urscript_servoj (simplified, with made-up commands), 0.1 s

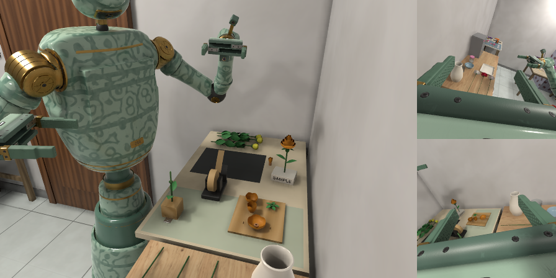R joints -22 34 53 137 -88 70 -55, 346 -342 399, 77 64 -7, 64 -77 -5, 110. L joints 35 41 4 134 -109 73 -22, 413 157 508, 47 -88 -7, -88 -47 7, 110. Torso joints 392. Base. Camera 879 -581 626, -52 74 -42, 82 58 -1
right: servoj([-0.3797, 0.5864, 0.9331, 2.3856, -1.5355, 1.2156, -0.9542])
right: rq_move(0)
left: servoj([0.6129, 0.7096, 0.0612, 2.3466, -1.8943, 1.2753, -0.3883])
left: rq_move(0)
set_torso([0.392])
set_base([0.000, 0.000, 0.0000])

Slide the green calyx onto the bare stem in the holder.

right: servoj([-0.3787, 0.5880, 0.9311, 2.3860, -1.5373, 1.2140, -0.9518])
left: servoj([0.6120, 0.7095, 0.0617, 2.3440, -1.8922, 1.2753, -0.3915])
